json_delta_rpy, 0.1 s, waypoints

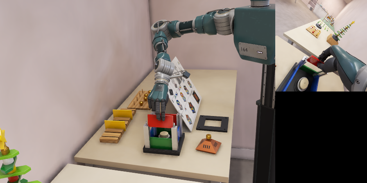R 475 -123 168, 16 12 -98, 73 65 20, 2, tips 15 38 124, 23 55 126, 6 55 125, -10 42 56, -22 42 51. Base. Camera 1078 783 714, -45 -82 -36, -86 51 -9

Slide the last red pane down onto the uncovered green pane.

{"arm": {"position": {"x": 4.4, "y": 2.9, "z": -1.3}, "rotation": {"roll": -4.6, "pitch": 5.4, "yaw": 0.8}, "grip": 0.00, "thumb": {"thumb_x": 1.1, "thumb_y": 10.0, "thumb_z": -3.3}, "index": {"index_x": -1.2, "index_y": -5.4, "index_z": -1.9}, "middle": {"middle_x": 0.3, "middle_y": -4.3, "middle_z": -2.1}, "ring": {"ring_x": 0.5, "ring_y": -1.3, "ring_z": 0.9}, "little": {"little_x": 0.8, "little_y": -1.2, "little_z": 0.5}}, "base": {"forward": -0.1, "left": -0.6, "turn_left": 0.0}}
